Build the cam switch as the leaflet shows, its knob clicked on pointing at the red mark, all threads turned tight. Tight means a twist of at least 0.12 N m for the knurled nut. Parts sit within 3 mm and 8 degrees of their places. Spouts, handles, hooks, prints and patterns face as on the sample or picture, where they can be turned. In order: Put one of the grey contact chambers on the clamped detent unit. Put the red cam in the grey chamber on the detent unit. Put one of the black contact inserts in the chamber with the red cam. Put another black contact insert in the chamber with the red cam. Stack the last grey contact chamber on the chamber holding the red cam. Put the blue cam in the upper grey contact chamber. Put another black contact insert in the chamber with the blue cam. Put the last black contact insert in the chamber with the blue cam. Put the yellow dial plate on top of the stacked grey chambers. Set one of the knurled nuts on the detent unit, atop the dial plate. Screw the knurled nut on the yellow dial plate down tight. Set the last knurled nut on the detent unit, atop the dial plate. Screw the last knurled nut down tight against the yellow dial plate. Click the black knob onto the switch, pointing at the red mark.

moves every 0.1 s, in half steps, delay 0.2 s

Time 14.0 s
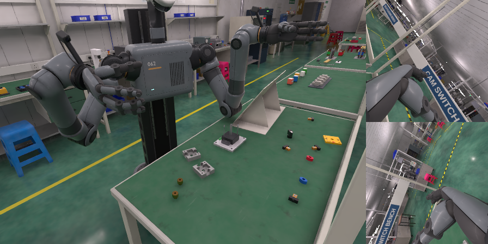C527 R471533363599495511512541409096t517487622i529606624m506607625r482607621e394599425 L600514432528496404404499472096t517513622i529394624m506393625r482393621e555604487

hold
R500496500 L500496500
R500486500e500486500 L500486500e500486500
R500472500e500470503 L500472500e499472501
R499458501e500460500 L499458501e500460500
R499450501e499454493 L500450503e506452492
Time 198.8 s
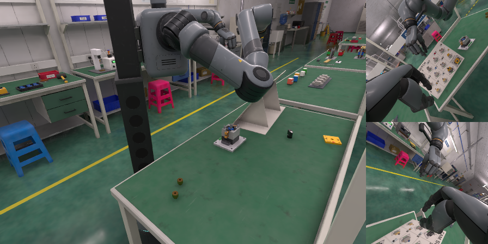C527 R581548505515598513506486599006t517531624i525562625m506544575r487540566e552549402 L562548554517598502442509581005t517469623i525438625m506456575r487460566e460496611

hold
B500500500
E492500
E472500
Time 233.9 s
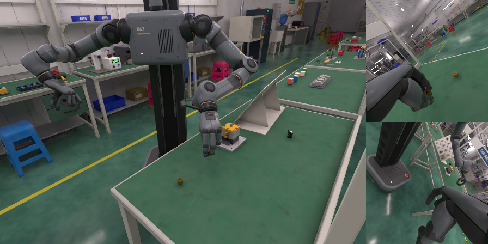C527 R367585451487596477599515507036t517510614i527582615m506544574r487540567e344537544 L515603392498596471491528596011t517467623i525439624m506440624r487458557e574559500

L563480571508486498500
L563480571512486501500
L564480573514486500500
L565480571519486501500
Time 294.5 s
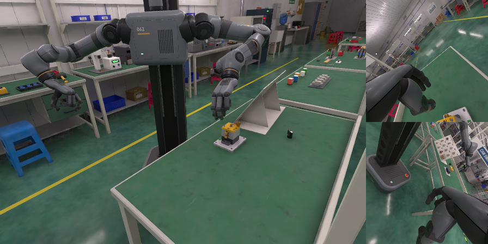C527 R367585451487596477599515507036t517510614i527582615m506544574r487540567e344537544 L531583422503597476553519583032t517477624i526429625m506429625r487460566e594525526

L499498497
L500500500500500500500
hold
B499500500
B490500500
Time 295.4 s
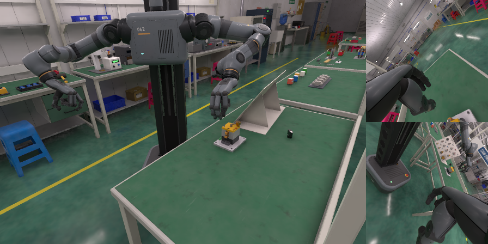C527 R368586455487597478599515507036t517510614i527582615m506544574r487540567e345537549 L531583423502596471557522579032t517478624i526429625m506429625r487460566e594525530

B471500500
L498504492 B487500501
hold
hold
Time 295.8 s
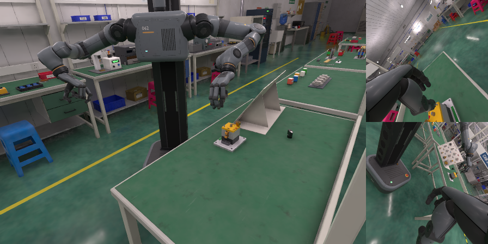C527 R369585474487596476599515507036t517510614i527582615m506544574r487540567e346537567 L532581443502595470557523579032t517478624i526429625m506429625r487460566e595525547

hold
hold
hold
hold
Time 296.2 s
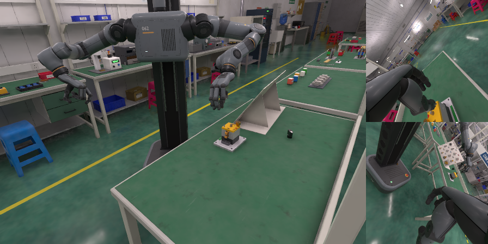C527 R369585473487596477599515507036t517510614i527582615m506544574r487540567e346537567 L532582442502596471557523579032t517478624i526429625m506429625r487460566e595525548

hold
L476502500504500501500
L449504504507500500500
L422504505511500502500
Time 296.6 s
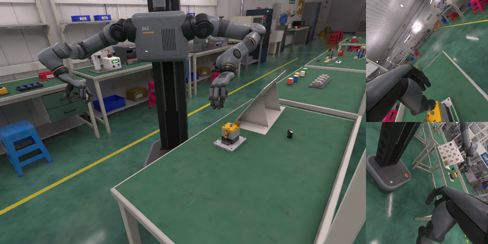C527 R369585473487596477599515507036t517510614i527582615m506544574r487540567e346537567 L532582442502596471557523579032t517478624i526429625m506429625r487460566e595525548

L405508505512500503500
L397508505513502502500
L395508509515502503500
L397514510515502503500
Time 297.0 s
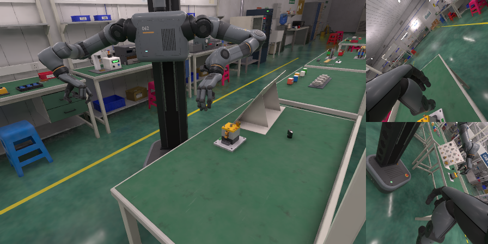C527 R369585474487596477599515507036t517510614i527582615m506544574r487540567e346537567 L519583443501597477557518580032t517478624i526429625m506429625r487460566e593535538

L406524514515506503500
L435548524513514502500
L469574535509520501500
L494588542504524501500
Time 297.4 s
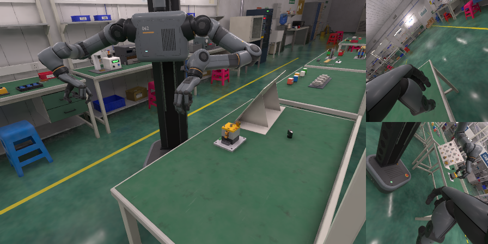C527 R369585474487596477599515507036t517510614i527582615m506544574r487540567e346537567 L494587446500599489558509581032t517478624i526429625m506429625r487460566e583549522

L509594544504526501500
L514596543504526501500
L514594541504526501500
L514594541504526498500
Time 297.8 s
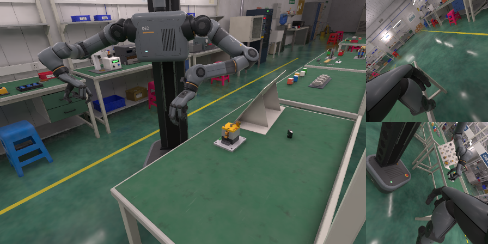C527 R369585474487596477599515507036t517510614i527582615m506544574r487540567e346537567 L491606455499600495572505570032t517478624i526429625m506429625r487460566e582552526

L512594542504526498500
L510592546504524501500
L511586551504524501500
L509576564504522501500
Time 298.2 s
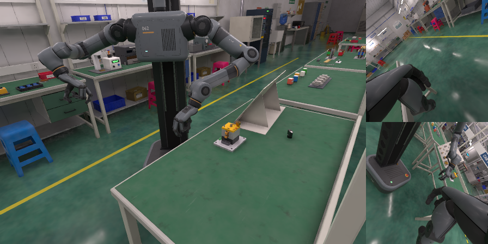C527 R369585473487596477599515507036t517510614i527582615m506544574r487540567e346537567 L494627464499600498584502554032t517478624i526429625m506429625r487460566e583552528

L509564576507520500500
L506552587511518502500
L506544591509516504500
L505542593509514504500
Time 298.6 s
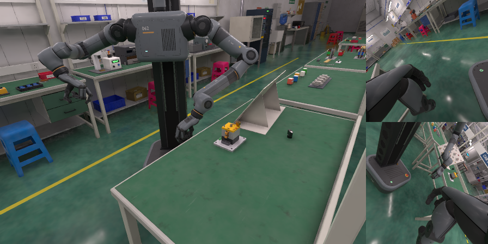C527 R369585473487596477599515507036t517510614i527582615m506544574r487540567e346537567 L496644478499600503592500539032t517478624i526429625m506429625r487460566e583553529

L505542593509514504500
L505544593511514502500
L505542593511516502500
L504542594511516502500
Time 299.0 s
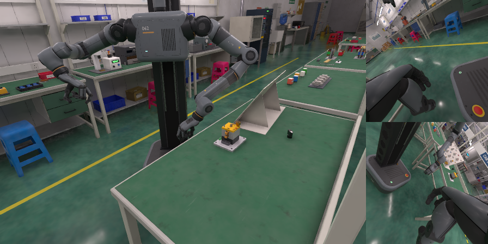C527 R369585474487596477599515507036t517510614i527582615m506544574r487540567e346537567 L497654498497599510596500528032t517478624i526429625m506429625r487460566e584552532

L505542593511514502500
L502542593511514502500
L502542593509516501500
L503542592510516500500
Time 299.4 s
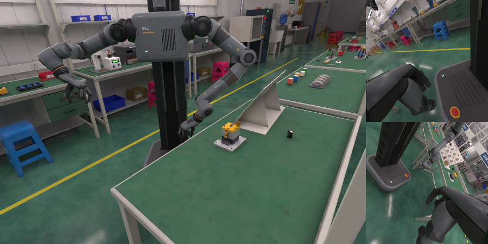C527 R369585473487596477599515507036t517510614i527582615m506544574r487540567e346537567 L498664519497598518599500517032t517478624i526429625m506429625r487460566e583554534

L505542593512514501500
L505544593512514501500
L505542593510516500500
L503538584509514501500
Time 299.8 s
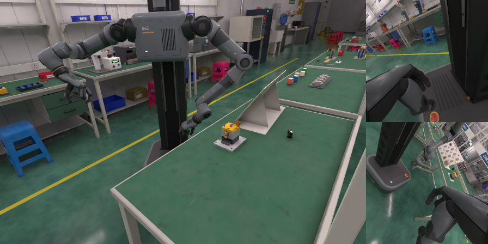C527 R369585474487596477599515507036t517510614i527582615m506544574r487540567e346537567 L499673540498597526600500505032t517478624i526429625m506429625r487460566e579559534

L503534574507512500500
L502526557506510499500
L502518543506506499500
L501510520
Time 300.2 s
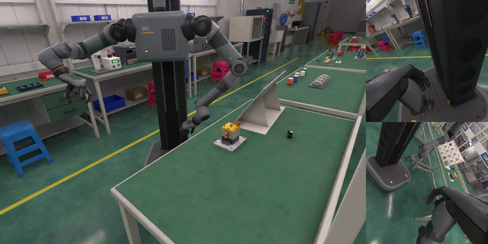C527 R369585474487596477599515507036t517510614i527582615m506544574r487540567e346537567 L500682559501595532600500495032t517478624i526429625m506429625r487460566e573565534

hold
hold
hold
Lt500501500i500498500m500501499
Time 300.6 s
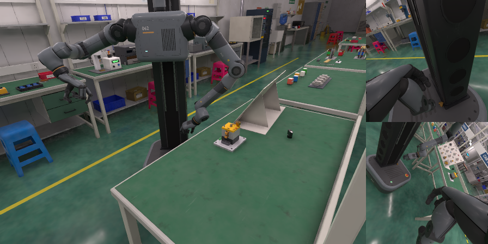C527 R369585474487596477599515507036t517510614i527582615m506544574r487540567e346537567 L500685565503594534600500492032t517478624i526429625m506429625r487460566e571567534

Lt500508501i501490502m500509495
Lt500521501i502478502m500522479
Lt500529500i503472500m500526460
Lt500528497i502476497m500518460
hold
Lm500500488
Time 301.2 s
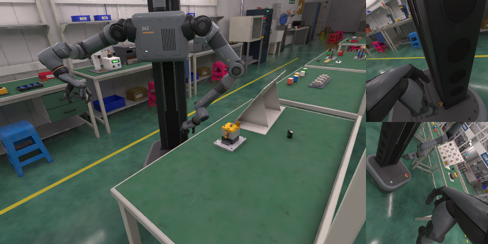C527 R369585474487596477599515507036t517510614i527582615m506544574r487540567e346537567 L500685565503594534600500492049t517495625i528408627m506450604r487460566e571567534

Lm500500495
L499500502
hold
Lm500500499
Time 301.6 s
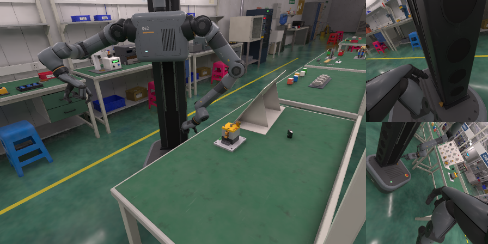C527 R369585474487596477599515507036t517510614i527582615m506544574r487540567e346537567 L500685565503594534600500492069t517513622i529398625m506456576r487460566e571567534

L501500498500502500500
R500502500
R500510500e500510500 L500510500e499510497
R500524500e500526500 L499526502e500526500
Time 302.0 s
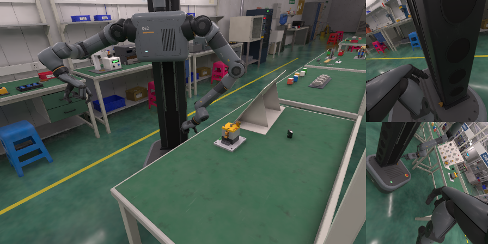C527 R369585474487596477599515507036t517510614i527582615m506544574r487540567e346537567 L500685565503594534600500491069t517513622i529398625m506457575r487460566e571567534

R500540500e500538500 L500540500e498540499
R500550500e500544500 L500550500e495546497
R500550500e500546500 L500550500e493546496
R500544500e500544500 L501544498e497542498
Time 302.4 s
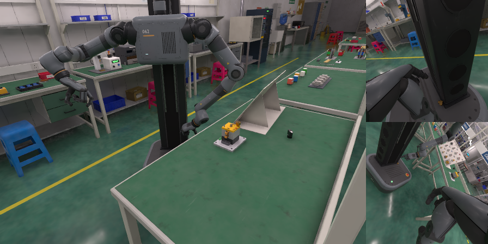C527 R369591474487596477599515507036t517510614i527582615m506544574r487540567e346542567 L500690565503594534600500491069t517513622i529398625m506457575r487460566e570572533

R500538500e500540500 L500538500e500538500
R500536500e500538500 L500536500e502538501
R500536500e500538500 L500536500e503538502
R500526500e498536499 L500528500e510532507
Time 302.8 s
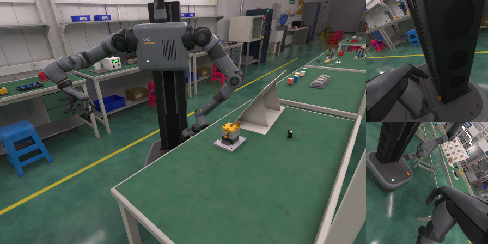C527 R369601474487596477599515507036t517510614i527582615m506544574r487540567e346552567 L500700565503594534600500491069t517513622i529398625m506457575r487460566e570582532

R500512500 Le510516507
hold
hold
hold
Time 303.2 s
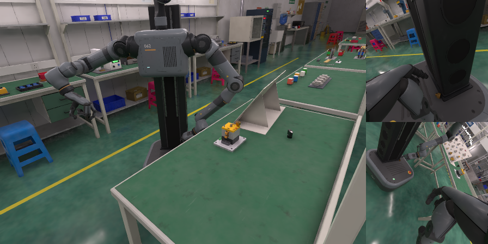C527 R369606473487596477599515507036t517510614i527582615m506544574r487540567e346559567 L500706565503594534600500491069t517513622i529397625m506457575r487460566e571588534

hold
hold
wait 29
L499504502t500491502i500502501
L496508502497502501500t500486502i499507501
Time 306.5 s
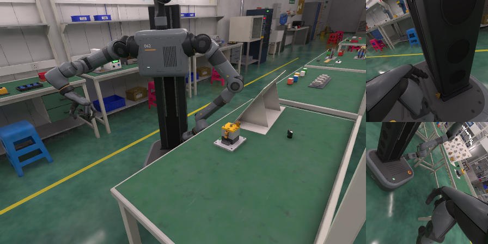C527 R369606473487596477599515507036t517510614i527582615m506544574r487540567e346558567 L500706565503594534600500491070t517513622i529397624m506457575r487460566e571588534

L492512504494504501500t500482502i499511501
L494516505493504503500t500487500i499511500
L492516504493504503500t500489500i499509500
L492516504493504500500t500488500i499509500
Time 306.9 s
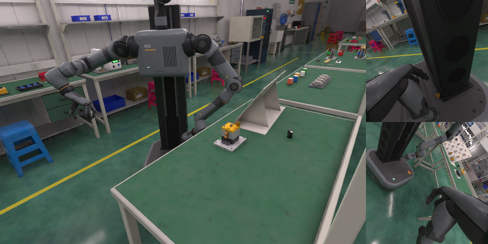C527 R369606473487596477599515507036t517510614i527582615m506544574r487540567e346558567 L499707565503595532599500490053t517500624i528404626m506457575r487460566e570589535

L491516506492504502500t500485500i499510500
L493516507493504503500t500487500i499509500
L492516504493504503500i499509500
L492518504493504503500t500495500i499512500
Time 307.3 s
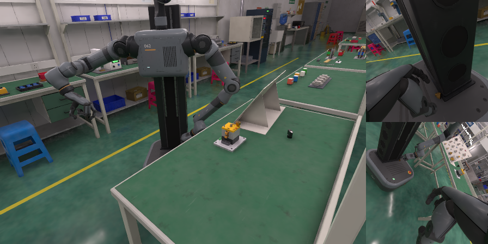C527 R369606473487596477599515507036t517510614i527582615m506544574r487540567e346558567 L497711566503596527599501487032t517485624i527416626m506457575r487460566e567592539

L492518504493504500500t500503499i500504499
L493516507493504500500t500495499i499509498m500500498r500499499
L493514507493504503500t500498500i500504500m500499500r500499500
L495514504495504504500t500496500i499506500
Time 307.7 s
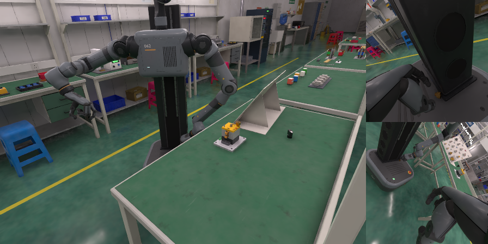C527 R369606473487596477599515507036t517510614i527582615m506544574r487540567e346558567 L495715568502598522599502483019t517478623i526428625m506457575r487460566e564594542

L493510503496502502500t500494499i499509499m500500498r500500498
L497506501497502501500t500501500i500499500m500500501r500500501
L499504502i500497500
hold
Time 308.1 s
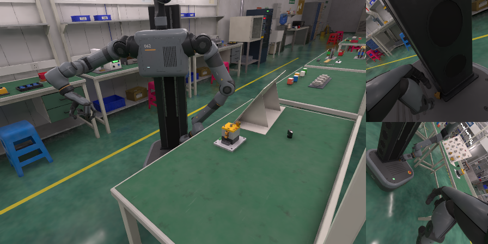C527 R369607473487596477599515507036t517510614i527582615m506544574r487540567e346558567 L494718568501598518598503481010t517473623i525436624m506456573r487459565e561596544

hold
hold
L495510504505504496500
L492522509510508492500
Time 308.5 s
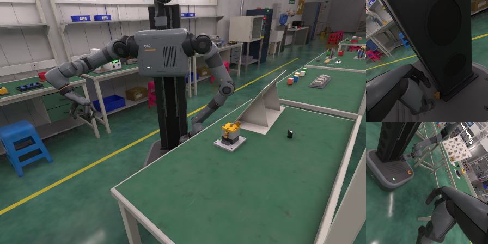C527 R369606473487596477599515507036t517510614i527582615m506544574r487540567e346558567 L494718568501598518598503480015t517476623i525432625m506456575r487459567e561596544

R500500500 L492528509511506491500
L494526508508504491500
L498522506506504495500
L501518503
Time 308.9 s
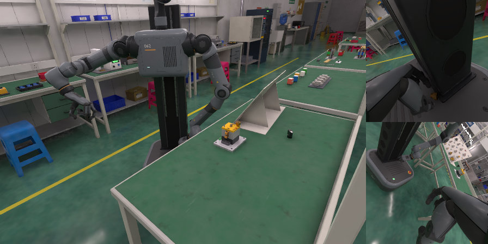C527 R369606473487596477599515507036t517510614i527582615m506544574r487540567e346558567 L492723570507597524597499476015t517476623i525432625m506456575r487459567e554599538

L499510497500500500500
hold
L499500502
hold
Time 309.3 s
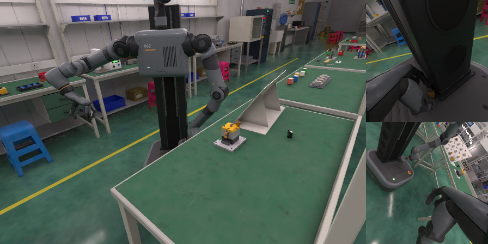C527 R369606474487596477599515507036t517510614i527582615m506544574r487540567e346558567 L492726570509596525597498475015t517476623i525432625m506456575r487459567e548601534

hold
L500500500
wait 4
Lt500495500i500504500
hold
Li500504500
Lt500496500i500504500
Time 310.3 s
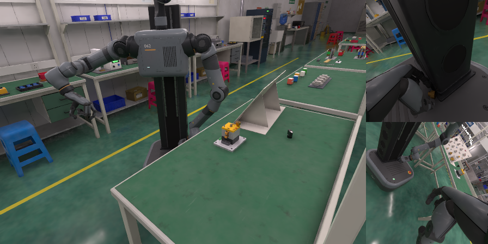C527 R369606474487596477599515507036t517510614i527582615m506544574r487540567e346558567 L492726571509596525597498475015t517475623i525432625m506456575r487459567e548602534

Lt500497500i500504500
Lt500497500i500504500
Lt500502500i500504500
Li500504500
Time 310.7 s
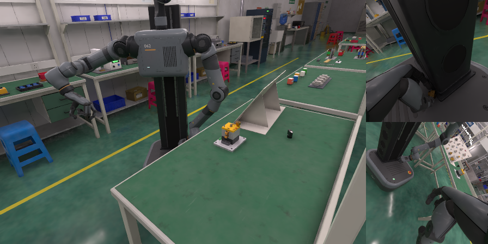C527 R369606474487596477599515507036t517510614i527582615m506544574r487540567e346558567 L492726571509596525597498475007t517470623i525437625m506456575r487459567e548602534

Li500505500
Li499505500
Lt500499500i500501500
Lt501494499i500504498m500500498r500500498
